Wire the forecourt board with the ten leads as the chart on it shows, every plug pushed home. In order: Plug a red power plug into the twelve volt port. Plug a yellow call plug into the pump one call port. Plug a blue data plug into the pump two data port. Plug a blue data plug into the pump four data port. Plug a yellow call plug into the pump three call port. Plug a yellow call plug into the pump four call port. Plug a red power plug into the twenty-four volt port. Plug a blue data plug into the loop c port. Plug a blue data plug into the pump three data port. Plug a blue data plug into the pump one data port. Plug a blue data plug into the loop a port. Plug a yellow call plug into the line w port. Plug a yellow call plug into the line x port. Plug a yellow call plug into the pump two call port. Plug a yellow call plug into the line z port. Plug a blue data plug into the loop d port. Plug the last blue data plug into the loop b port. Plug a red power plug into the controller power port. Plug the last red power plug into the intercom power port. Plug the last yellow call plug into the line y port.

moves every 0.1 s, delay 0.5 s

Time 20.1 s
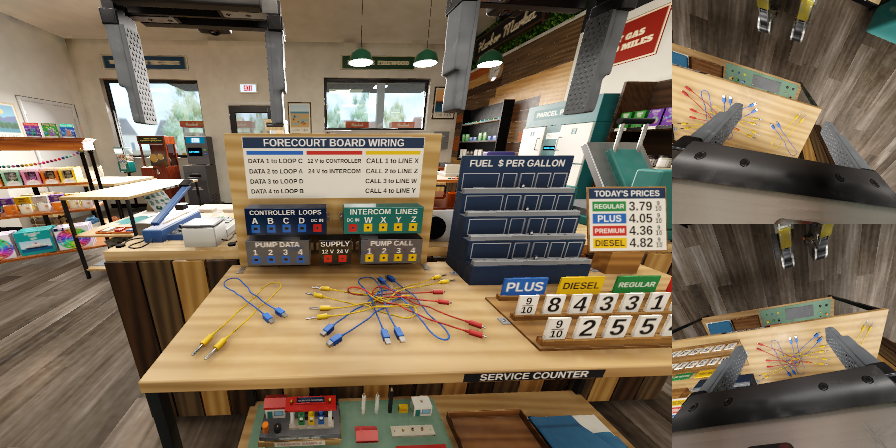C518 R540495310500600500401500490110e574474256 L470497313500600500401500490110e441477257 E494517

hold
R500497500 L500497500
R500491500e500491500 L500491500e500491500
R500483500e500482500 L500483500e499482500
R500476500e499478501 L500476500e501478501
R500475500e496478500 L500475500e508477498
R500477500e496478498 L500477500e509477496
R500479500e498479499 L500479500e504479498
R500481500e502481501 L500481500e497480501
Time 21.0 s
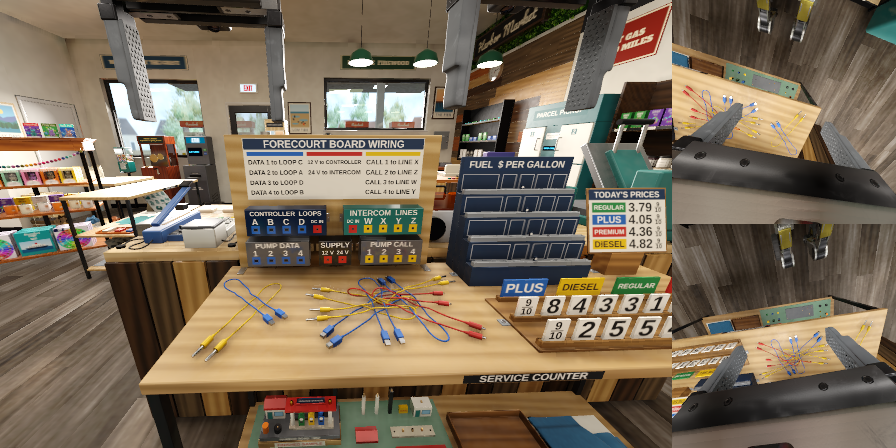C518 R540494310500600500401500490110e573476256 L470496313500600500401500490110e441478257 E494517

R500486500e506481501 L500486500e489481503
R500494500e505488499 L500493500e491488501
hold
L500500500
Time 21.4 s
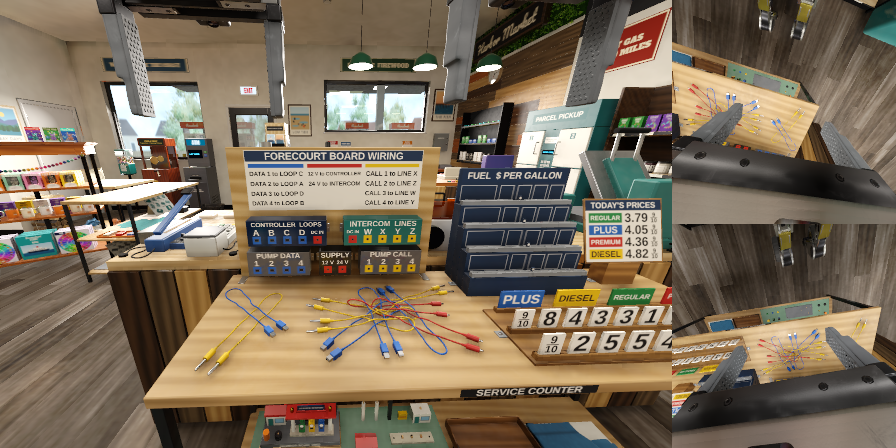C518 R540493310500600500401500490110e572475256 L470495313500600500401500489110e443478257 E494517

hold
hold
hold
R499500501
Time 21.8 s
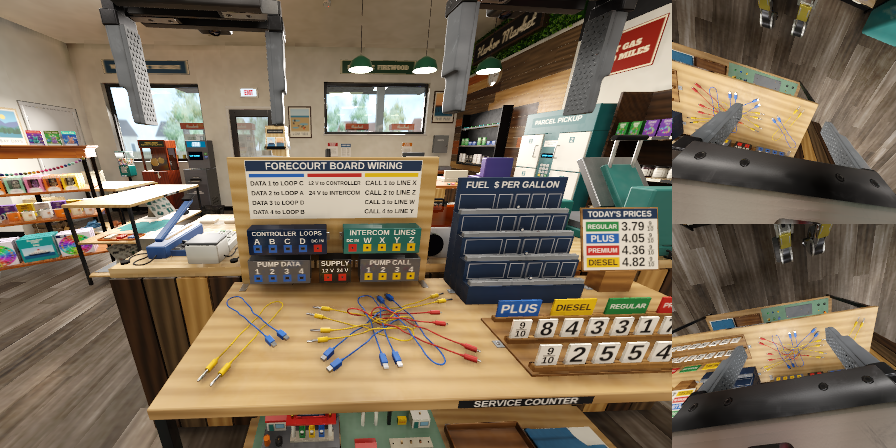C518 R540495310500600500401500490110e574474256 L470497313500600500401500490110e441477257 E494517

R497502503500501502500
R493505505500503505500
R489507507500505507500
R485509509500507509500
R481510511500509512500
R477511512499511515500e511507510
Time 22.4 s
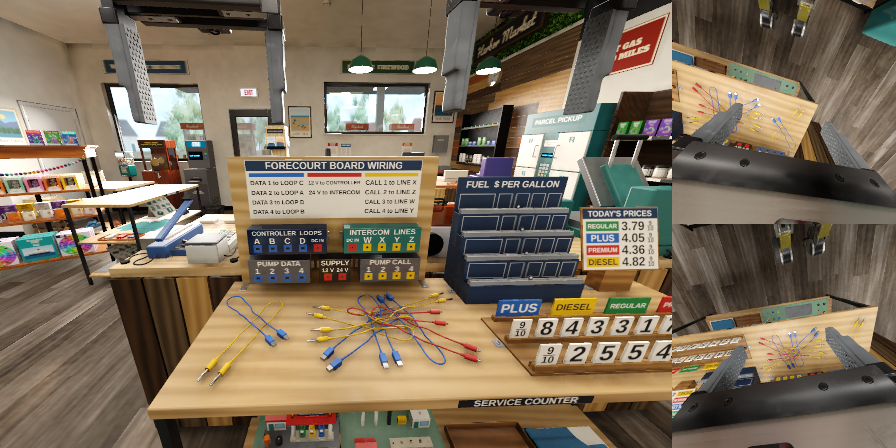C518 R540495310500600500401500490110e573474256 L470497313500600500401500490110e441477257 E494517

R473511513497513518500e513509512
R470510513494515520500e513509512
R467508512492518522500e513510512
R465505512489520524500e514512512
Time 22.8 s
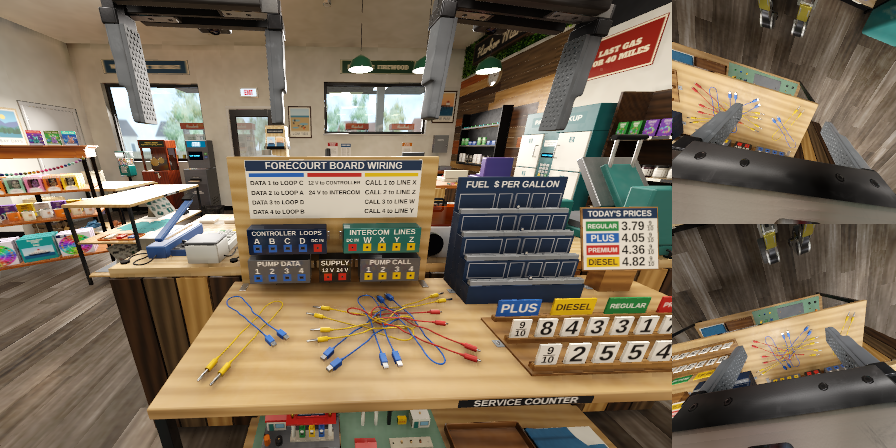C518 R535498313490600500401490497110e575475258 L470497313500600500401500490110e441477257 E494517

R465501512485523526500e515513513
R465497514481525528500e516514513
R467493515476526529500e517516513
R471489516472527530500e518518512
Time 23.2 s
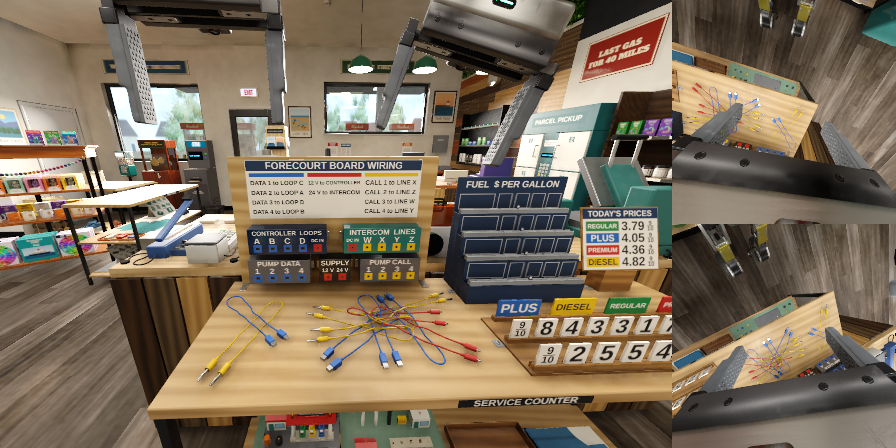C518 R524502318465594500408466517110e579479262 L470497313500600500401500490110e441477257 E494517

R477485519467529531500e519520511
R484483523462529532500e519521510
R492483528458528533500e519522510
R500485532454527534500e519523509
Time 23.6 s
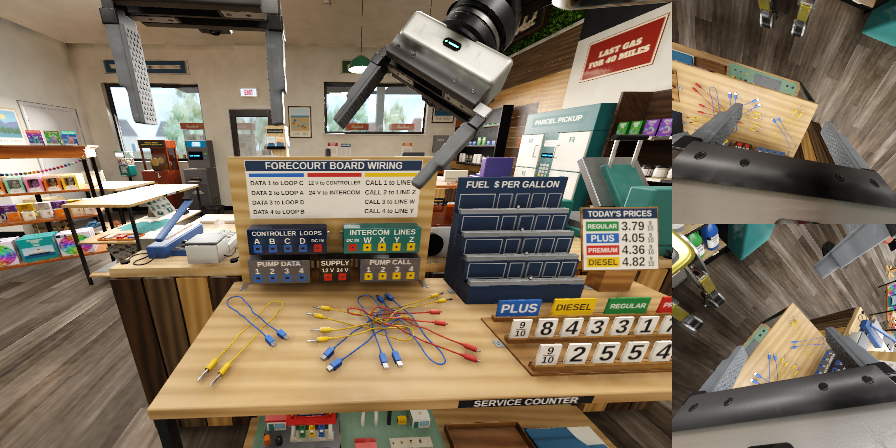C518 R510504323437577499432445549110e586484268 L470497313500600500401500490110e441477257 E494517

R508489535451526534500e519524507
R516496538449525534500e518525506
R524505540448524535500e518525504
R531514540448523535500e518524502
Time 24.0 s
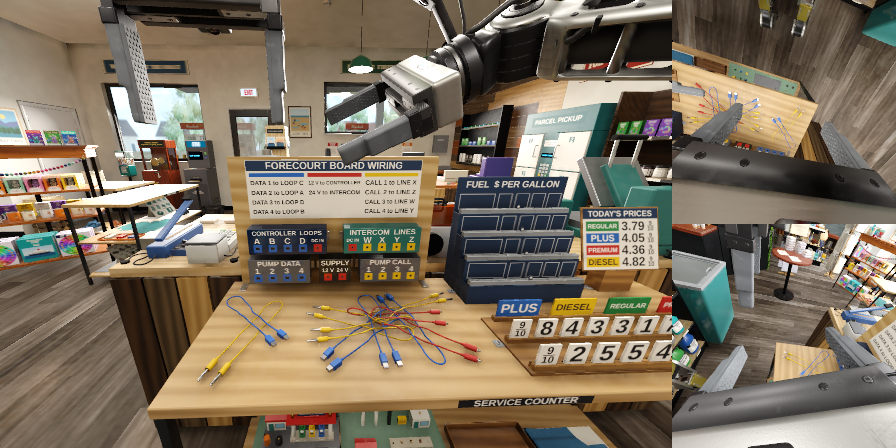C518 R498497332407537507493466594110e593492273 L470497313500600500401500490110e441477257 E494517

R536523537448522535500
R539533533449523535500
R540542528451523535500e515525498
R541549521453523534500
